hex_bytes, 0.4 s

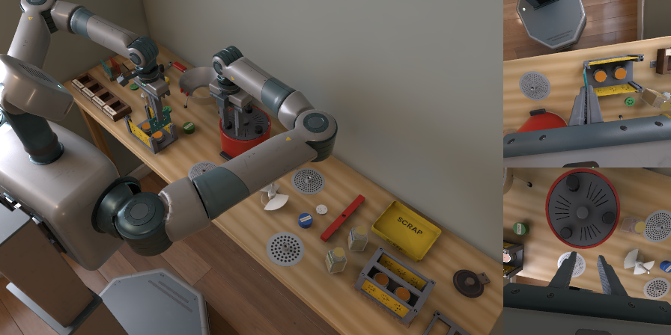R -64 935 919, 0 100 0, 78 0 -62, 46. L -319 959 999, 0 100 0, -73 0 69, 2. Base. Camera 1117, 0 78 63, 100 0 0

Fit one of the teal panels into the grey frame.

800800800800800800A3380A8278B38157ED81DFFB800800800
